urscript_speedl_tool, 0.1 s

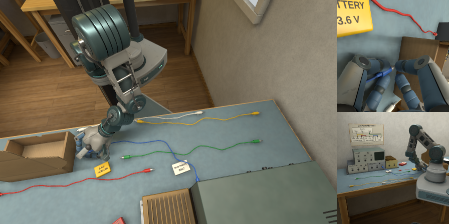R -356 638 203, -71 64 -28, -68 -54 49, 21, tips 0 -21 157, 19 0 157, 0 19 157, -21 0 157. Base. Camera 664, -1 85 53, 100 1 0

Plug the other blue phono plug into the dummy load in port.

speedl(in_tool([0.000, 0.000, 0.000, 0.00, 0.00, 0.00]), a=5)
rq_move(255)
set_thumb([0.000, 0.022, -0.022])
set_index([-0.040, 0.000, -0.028])
set_middle([0.000, -0.030, -0.028])
set_ring([0.042, 0.000, -0.033])
set_base([0.000, 0.000, 0.00])
